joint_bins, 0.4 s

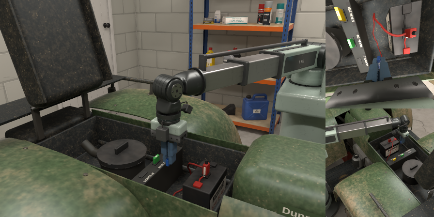R joints -70 91 181 170 0 -92 -21, 345 798 195, 0 0 -100, -100 -1 0, 9. Camera -3 1394 625, 49 -79 -37, -86 -52 -2

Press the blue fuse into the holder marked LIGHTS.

141 125 144 144 128 131 115 0
